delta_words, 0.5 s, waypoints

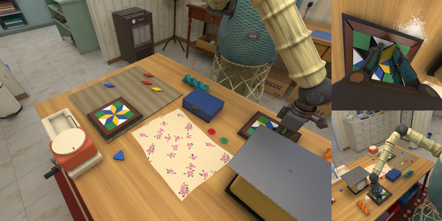R 444 540 379, 0 100 0, -74 0 -68, 26. Base. Camera 577, -1 71 70, 100 1 0

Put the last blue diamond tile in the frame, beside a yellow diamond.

R right 0 open 15 B500500500
